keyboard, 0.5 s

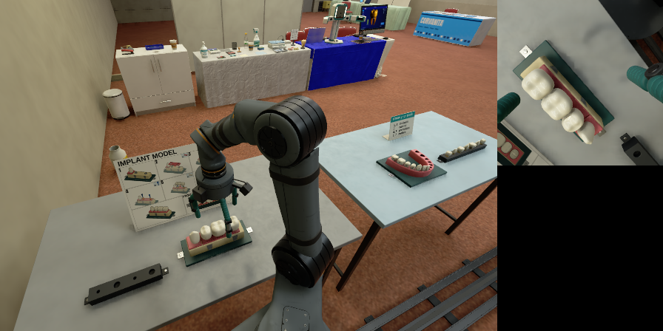R -88 591 448, 1 100 0, 42 0 -91, 128. Base. Camera 811, 0 64 77, 100 0 0

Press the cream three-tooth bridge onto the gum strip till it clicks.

esc
